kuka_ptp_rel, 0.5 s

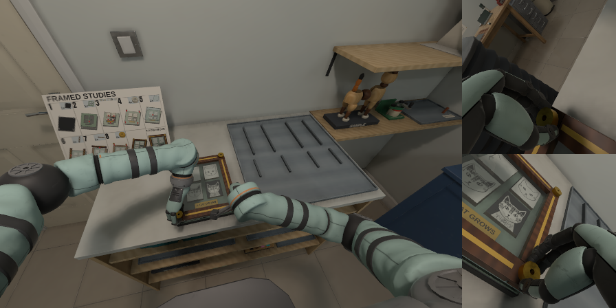R joints 32 30 -51 125 52 -127 116, 389 -94 56, 0 1 -100, 99 -12 -1, 16, tips 13 25 104, 21 54 105, 5 52 105. L joints 77 28 -85 80 149 -123 -93, 384 86 55, 0 -1 -100, 92 -38 0, 17, tips 13 -25 104, 20 -54 105, 5 -53 105. Torso joints 311. Base. Head -12 42. Camera 107 -18 591, 68 -15 -72, -20 -98 1

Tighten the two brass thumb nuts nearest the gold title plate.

R: PTP_REL {A1 -0.37, A2 -1.28, A3 0.64, A4 -0.74, A5 0.37, A6 -2.43, A7 2.16}
R: GRIP(0.6)
L: PTP_REL {A1 0.28, A2 -0.67, A3 -0.35, A4 -0.57, A5 0.28, A6 -1.40, A7 -1.12}
L: GRIP(2.0)
L: SET_thumb({thumb_x 1.5, thumb_y -2.3, thumb_z -0.3})
L: SET_index({index_x -0.2, index_y 1.0, index_z 0.7})
L: SET_middle({middle_x 0.0, middle_y 1.5, middle_z 0.0})
